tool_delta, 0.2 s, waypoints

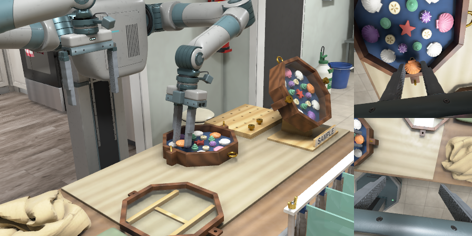R -240 300 1041, 0 100 0, -70 0 -72, 128. L -8 495 1149, -13 98 -14, 73 0 -69, 37. Base. Camera 566, -2 34 94, 100 5 0

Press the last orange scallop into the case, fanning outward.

R500500500500500500500 L501500503500500500490 B500500500
